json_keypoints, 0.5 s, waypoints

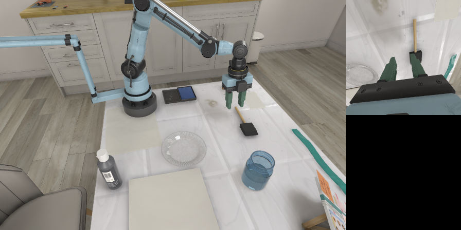R 243 337 101, 11 4 -99, 16 99 6, 39. Camera 740 -76 590, -71 23 -67, 32 95 -3
{"arm": {"points": [229.1, 331.8, 220.1, 237.9, 307.8, 99.2, 247.1, 366.3, 102.8]}}

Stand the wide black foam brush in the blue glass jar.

{"arm": {"points": [218.5, 391.5, 178.7, 222.9, 361.2, 58.9, 234.5, 419.4, 59.3]}}
